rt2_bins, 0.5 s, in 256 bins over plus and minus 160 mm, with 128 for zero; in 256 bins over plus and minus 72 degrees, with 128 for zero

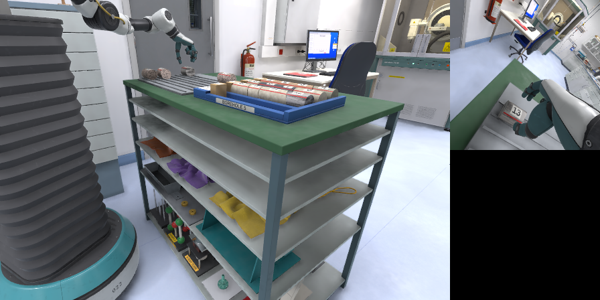R 697 -203 969, 8 -3 -100, 91 -40 9, 58, tips 15 10 124, 24 83 125, 6 83 125, -10 41 66, -22 39 60. Base. Camera -408 -1000 1060, 81 42 -41, 46 -89 1

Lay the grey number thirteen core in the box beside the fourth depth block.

0 128 127 97 128 128 127 100 128 128 128 128 128 128 128 128 128 128 128 128 128 128 128 128 128 128
